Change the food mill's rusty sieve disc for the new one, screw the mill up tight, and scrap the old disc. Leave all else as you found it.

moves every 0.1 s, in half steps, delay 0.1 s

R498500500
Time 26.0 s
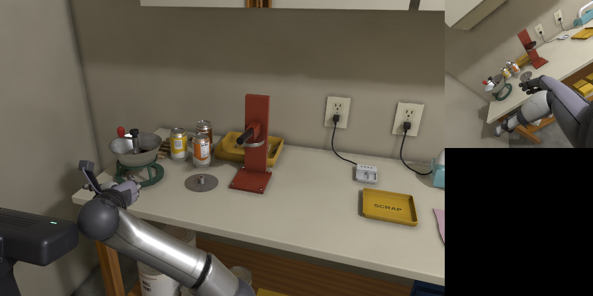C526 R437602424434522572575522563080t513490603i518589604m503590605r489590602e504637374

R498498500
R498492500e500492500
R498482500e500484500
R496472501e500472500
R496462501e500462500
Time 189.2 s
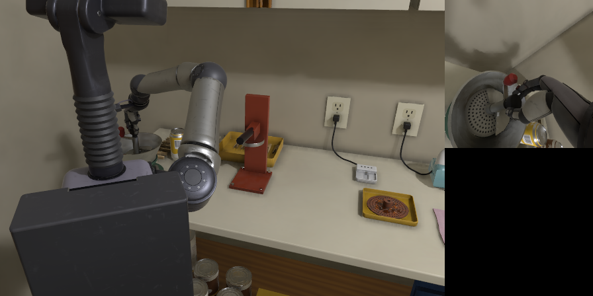C526 R423619538501600499452501588024t511521604i520557605m505559605r491534550e491558472

R502496500504656499500
R502496500503658497500r500501498e348512476
R500496500504658499500e367552502
R500498500504652499500
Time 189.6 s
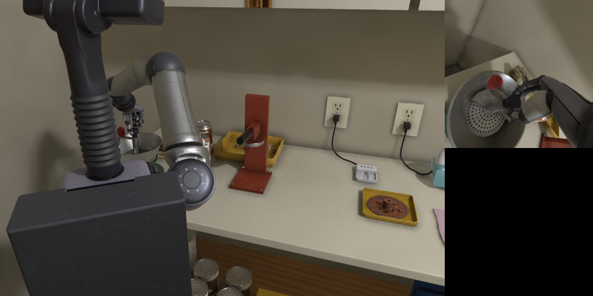C526 R423619538500600499524501597024t513521604i520558605m505558605r491535549e467550464

R500498498502640500500
R499498496502618500500
R499498494500578500500
hold
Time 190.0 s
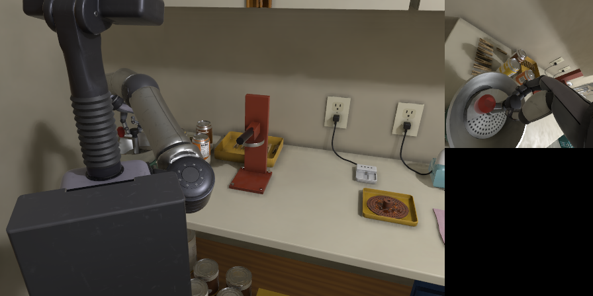C526 R423619539500600500589500546024t511520604i520556605m505557605r491536547e450563467

R499498494498516500500t505522494i499494498r500501499
hold
hold
Rt502520494i499492498
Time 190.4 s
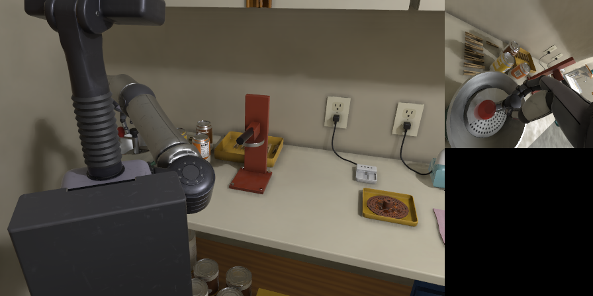C526 R423619538500600500593500536024t514521605i520558605m505558605r491537546e447570469

hold
Rt501513497i499494499m500493498
R500496498500498500500t500503500i500499500m500498500
R500498498500494500500t500499500i500501500m500501500
R499498496500484500500t500498500i500502500m500502500
R500498498500468500500t500497500i500504500m500503500e524456490
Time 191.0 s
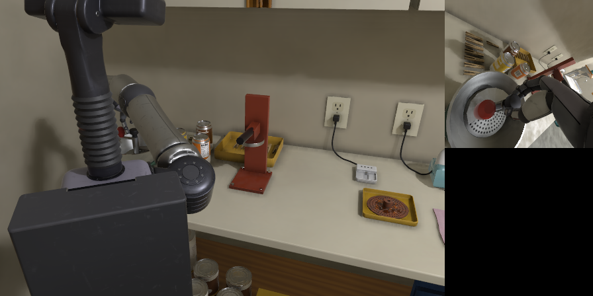C526 R423619538500600499593500536026t514519605i520559605m505559606r491537546e447570469

R500498498500434500500t500497500m500504500
R500498498500398500500i500502500m500502500e574404473
R501496496500368500500r500499503
R500496492500350502500
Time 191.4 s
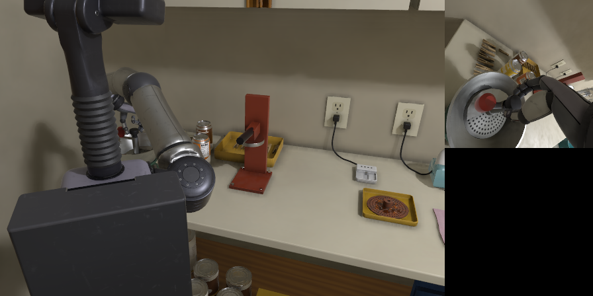C526 R423619539501600499578500562034t514516605i520563605m505563606r491537546e453560467

R498498492500342502500r500499503e641444496
R498498492500340502500e657482517
R497498495500344502500t499500500r500499503e660524539
R497498497500350502500r500499504e658568554
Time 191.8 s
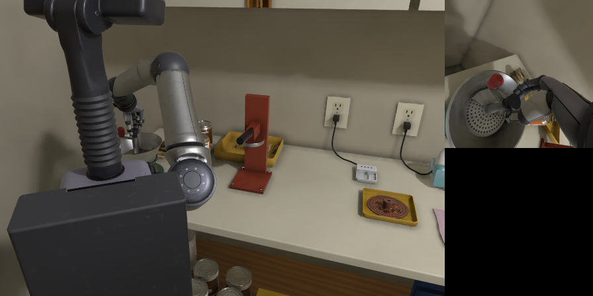C526 R423619538501600499507501600034t514515605i520563605m505563606r491535550e473550465

R500496500502358501500r500499504
R505496503502362501500
R507496504503362503500m500500499
R507498504500360502500
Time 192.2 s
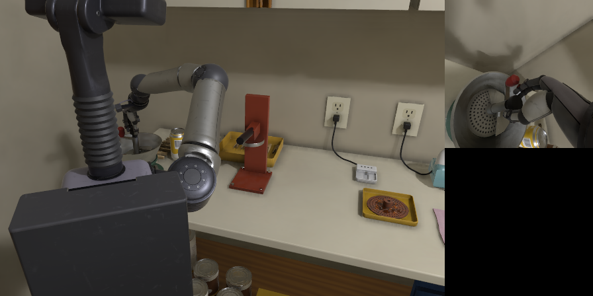C526 R422619538502600499433501574035t513515605i520563605m505563606r491534554e494561474

R505500503499358502500r500500501
R500500502499364502500
R498500499499380504500
R497500495499418504500
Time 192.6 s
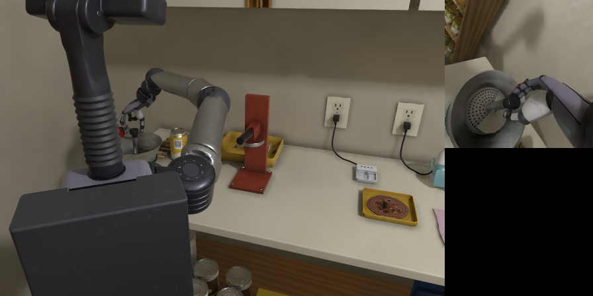C526 R423618539502600500401502517035t513515605i520563605m505563605r491534555e492577482

hold
hold
hold
hold
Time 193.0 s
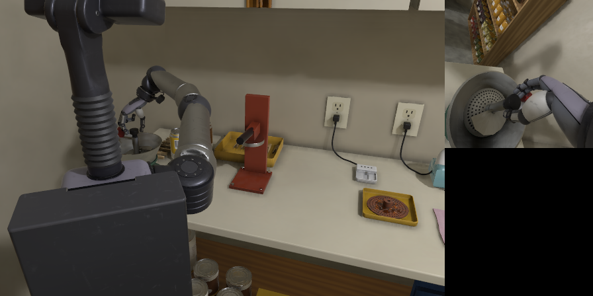C526 R423619539500600500404500474035t513515605i520563605m505563605r491534555e481582484

hold
Rt500506500i500495500m500496501
R500498498500502500500
R499498496500506500500t500506500i500495500m500495500
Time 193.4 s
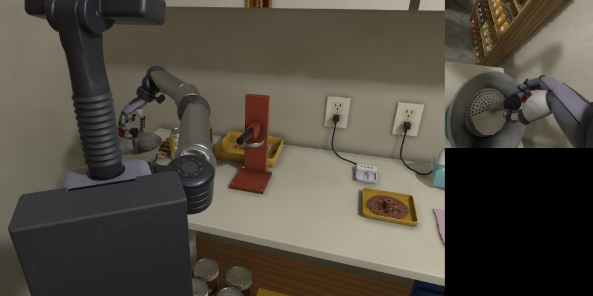C526 R423619538500600500404500472032t513517605i520562605m505562605r491534555e480582484

R499498496500512500500t500501500i500499500
R499498496502524500500t500508498i499496499m500496498
R500498498502542500500t501516495i499493498m500493497r500500497e560488493
R500498498502572500500t502522493i499490497m500490496
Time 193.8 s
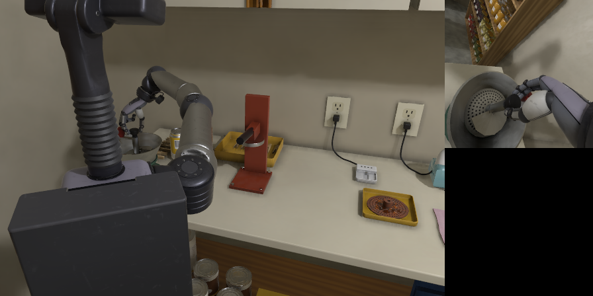C526 R423619538500600500402500478027t512519605i520558605m505559606r491534555e483581484

R500498498500602500500
R498496499500622502500r500500498
R497498497501630504500r500500498e543412456
R497498497501634504500t503520494r500500498
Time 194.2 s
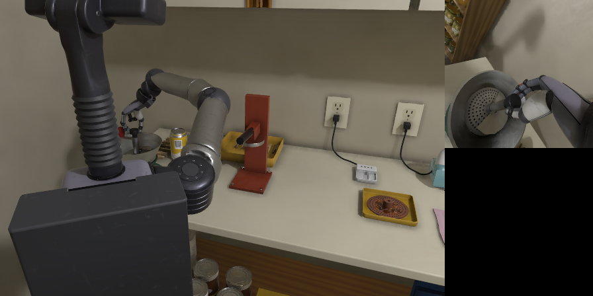C526 R423619538502600500403502525024t512521604i521558605m506559605r491534552e495575481

R495498495501634504500e446376439
R497498497500638502500r500501498
R500498498502644501500
R500496500502652500500
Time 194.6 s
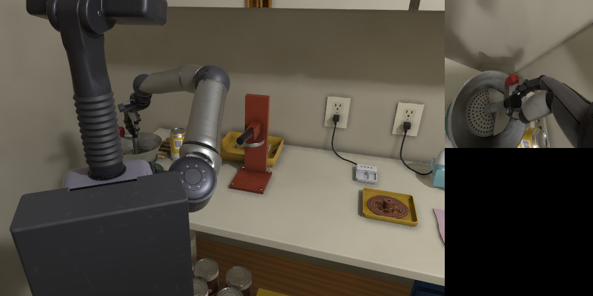C526 R423619538501600499444501583024t511521604i521557605m506559605r491534550e491557472

R502496500504656499500t506520494r500501498
R502496500504658499500e348514476
R500496500503658497500e367554502
R498496500503652497500
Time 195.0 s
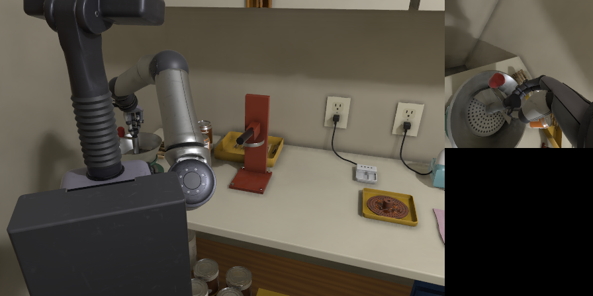C526 R423619538500600499524501597024t514521605i521558605m506558605r491536547e467549463

R498498500501640498500
R498498499502618500500
R499498496500578500500t503522493i498492498m499493498
hold
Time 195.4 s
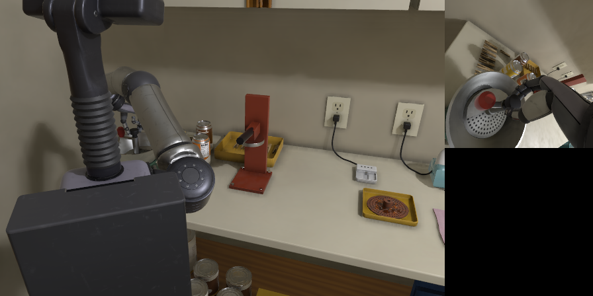C526 R423619539500600500585500552024t513520605i520556605m505557605r491536547e450564467

R499498496500516500500
hold
hold
hold
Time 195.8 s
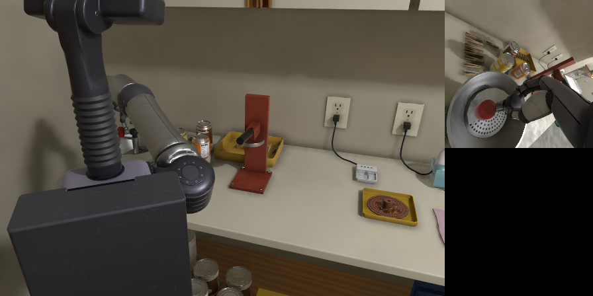C526 R423619539500600500593500536024t513521604i520557605m505558605r491536547e446570469

R499498496500498500500t502514496i499494498m500494498
R499498496500494500500t500503500i500499500m500499500
R499498496500486500500t500499500i500501500m500501500
R500498498500474500500t500498500i500502500m500502500
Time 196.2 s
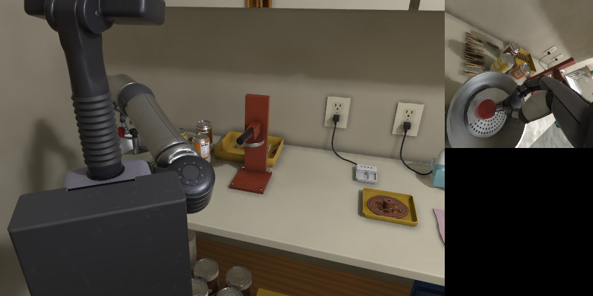C526 R423619538500600500593500537026t513520605i520558605m504559606r491536547e447570469

R500498498500442500500t500497500i500503500m500503500e541432482
R501498498500406500500t500496500i500503500m500504500
R501498496498372500500i500502500m500502500
R500496494498352500500e616410477
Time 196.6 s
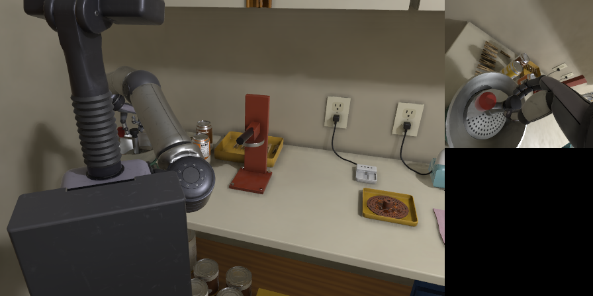C526 R423619539501600500575499566034t514516605i520562605m504563605r491536547e451561466

R498496492498342500500
R496498493500340502500
R496498493500342502500r500499502e661512534
R497498495500348502500t499500500r500499504e664558554
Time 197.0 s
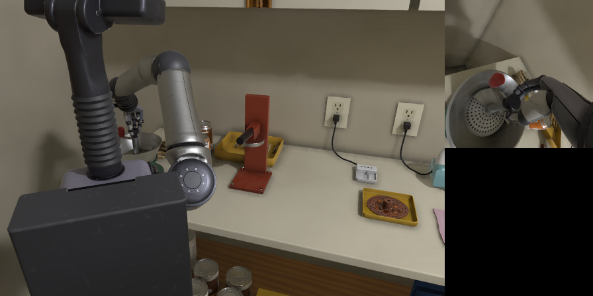C526 R423619538501600499501501600035t514515605i520562605m504563605r491536547e470549464

R500496498501356504500t499501500m501500500r500499504
R503496503503362503500r500499505
R505496505503364503500
R505496505500360502500
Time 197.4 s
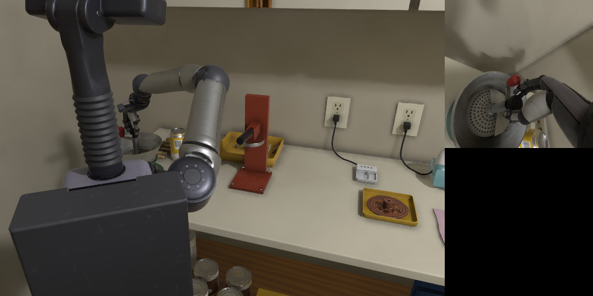C526 R422619538501600499429501570034t513516605i520562605m505563606r491534553e493560473

R505498503500358502500r500500501
R502500501499362504500r500500501
R500500500499374504500r500500501
R499500496499410504500
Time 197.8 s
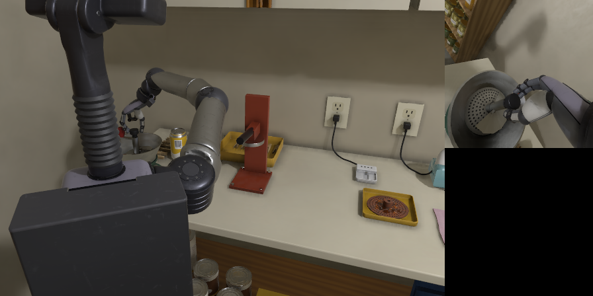C526 R423619539502600500401502512034t513516605i520562605m505563606r491534554e493576481

hold
Rr500500501
hold
hold
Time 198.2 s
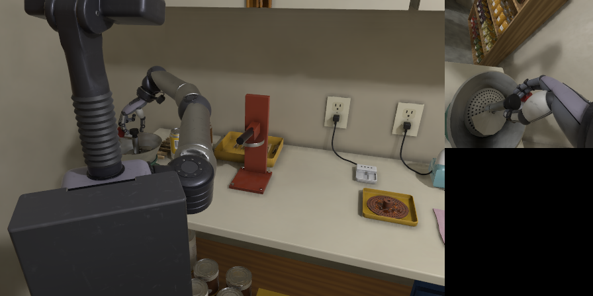C526 R423619539500600500404500473034t513516605i520562605m505563606r491534555e481582484

hold
Rt500505500i500496500m500495500
R497498497500502500500t500506500i500495500m500494500
R497498497500506500500t500506500i500495500m500494500
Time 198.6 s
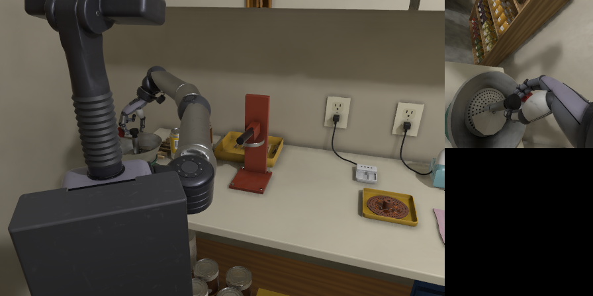C526 R423619538500600500404500473030t513518605i520560605m505561606r491534556e481582484

R499498496500512500500t500501500i500499500m500499500
R500498498502524500500t501509498i499497499m500496498r500500499e539496499
R500498498502540500500t502516495i499494498m500493497r500500497
R500498498502572500500t502521493i499490497m499490496
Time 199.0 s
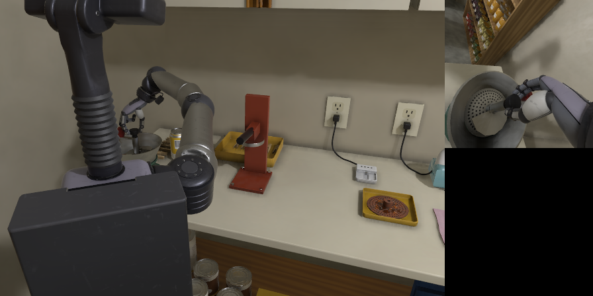C526 R423619538500600500402500481026t512520605i520559605m506559605r491534555e483581484

R500498498500602500500t502520494r500500498
R497496497500622502500m499490496r500500498
R497496497500630502500i498490498r500500498
R497498497501634504500m500490497r500500498e498392449
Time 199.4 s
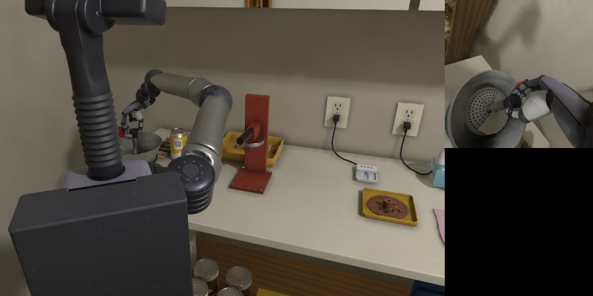C526 R423619538502600500406502533024t513521604i521558605m505558605r491534552e495575480

R495498497501634504500e443374438
R497498497501638504500r500501498
R500498498502644501500
R502498500502652500500
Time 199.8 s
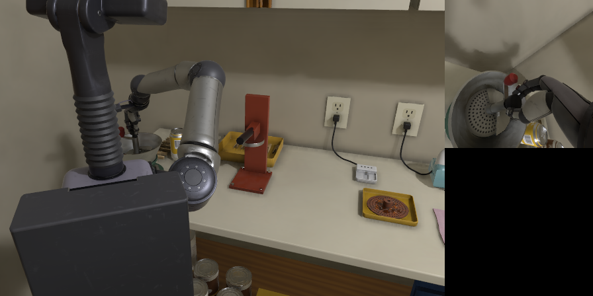C526 R423619538500600499452501588024t511521604i520558605m505558605r491535550e490557472

R502496500503656497500t504520494r500501498e338474452
R502496500504658499500
R500496500504660499500e369556502
R500496500504652499500
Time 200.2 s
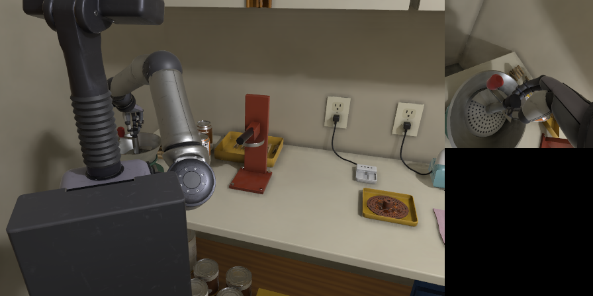C526 R423619538500600499534501594024t513521604i520558605m505557605r491536548e466549463

R500498498501640498500
R499498496500618500500
R499498494500578500500
hold
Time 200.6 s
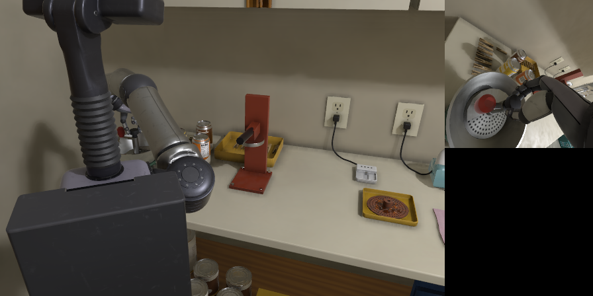C526 R423619539500600500589500546024t511520605i520556605m505557605r491536547e449563467

hold
hold
hold
hold
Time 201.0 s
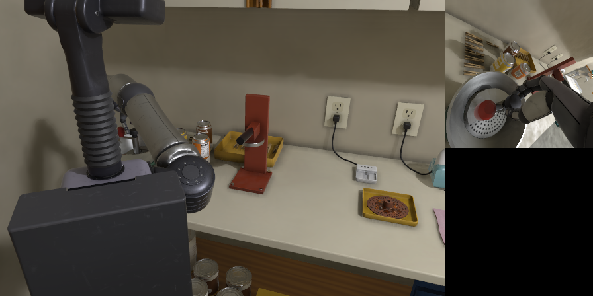C526 R423619539500600500593500536024t512520605i520557605m505557605r491536547e446569468

hold
hold
hold
R501496496
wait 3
Rt502514496i499494498m500495498
R499496496500496500500t500503500i500499500m500499500
R499496494500488500500t500499500i500501500m500501500
R499496496500474500500t500498500i500502500m500502500
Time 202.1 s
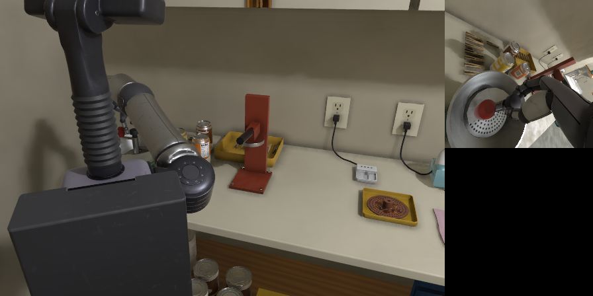C526 R423619538500600500593500537025t513520605i520558605m505558605r491536547e446569468

R499498496500440500500t500497500i500503500m500503500e538432478
R501498498500406500500t500496500i500503500m500504500
R501498496500374500500
R500498494500354500500r500499503e612410476
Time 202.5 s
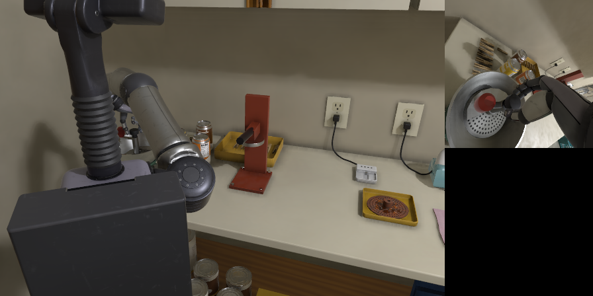C526 R423619539500600500580500559032t513516605i520561605m505561606r491536547e451560466

R498498492500342500500
R496498493499338502500t500501500r500499504
R496498493500342502500r500499504
R497498495500350502500r500499504e667558557
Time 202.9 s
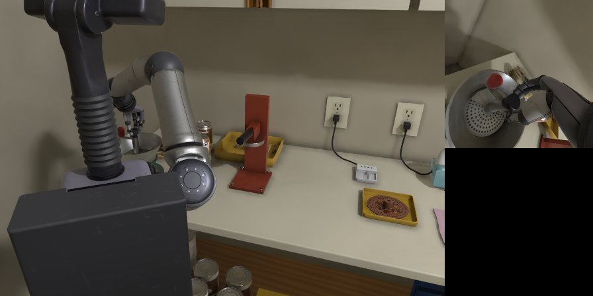C526 R423619538501600499511501599035t513515605i520563605m505563606r491535551e470549464

R500496498503356503500
R503496503501362504500r500500502
R506494507503362503500m501498499
R507496504500360502500
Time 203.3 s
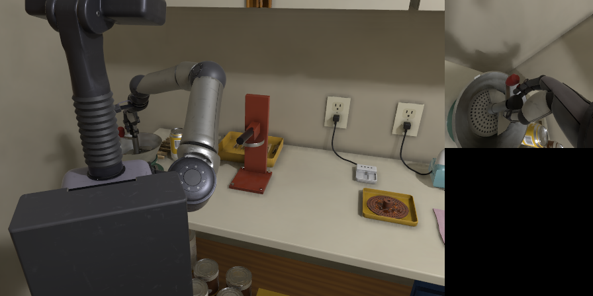C526 R422619537501600499443502582035t513516605i520563605m505564606r491534554e493559473

R505498503500358502500
R502500501500360502500
R500500498499374504500
R497500497499412504500
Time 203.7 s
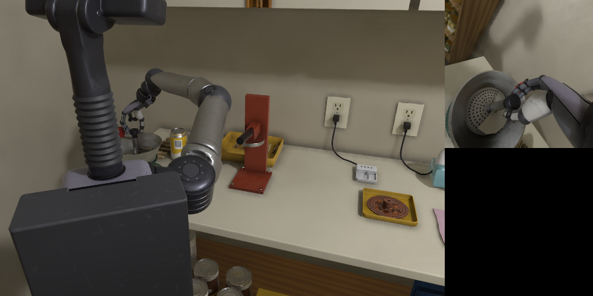C526 R424619539502600500401502511034t513516605i520563605m506562605r491534555e493576481

R499500494499450504500
R500498494500480502500
R501498496
hold
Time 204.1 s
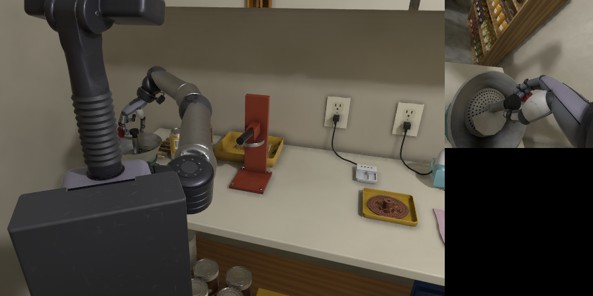C526 R423619538500600500404499473034t513516605i520563605m506562605r491534555e482582484

hold
hold
hold
Rt500502500i499498500
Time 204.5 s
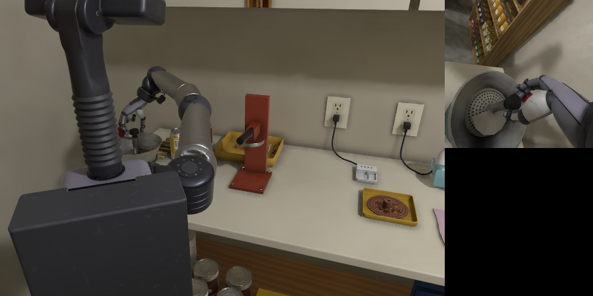C526 R423619538500600500404500473034t513516605i520563605m506562605r491534555e481582484

Rt500506500i499494500m500496501
R497498497500502500500
R497498497500506500500t499505500i500499500m500495500
R499498496500512500500t500505499i500497499m499498499
R500498498502524500500t501513497i500494499m499495498r500500498
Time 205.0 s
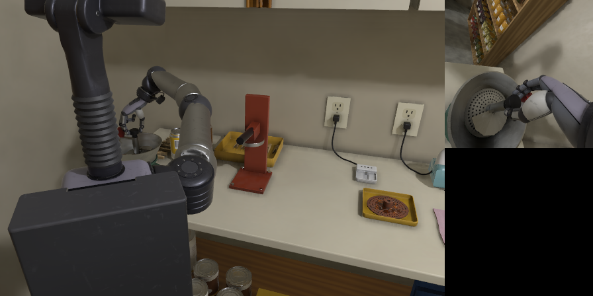C526 R423619538500600500403500474028t512519605i520560606m506559606r491534555e481582484

R500498498502540500500t502518495i499490498m499492497e556488494
R500498498500572500500t502518495r500500497
R498498499500602500500t502519494i498489497m500491497
R497498497500622500500r500500498
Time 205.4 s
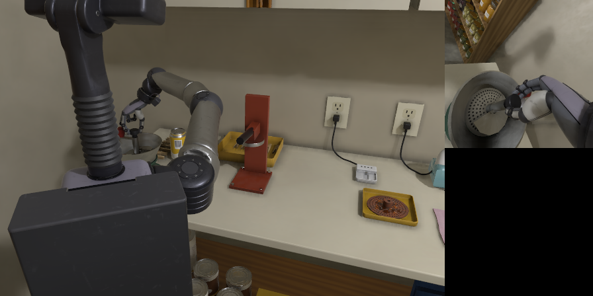C526 R423619538501600500400501500025t513521605i520559606m505559605r491534553e489580483

R497498497500630502500t502520494i498488497m500490497r500500498
R497498497501634504500r500500498e497392447
R497500495501634504500r500500498e443376438
R499498496500638502500t503521493r500501498
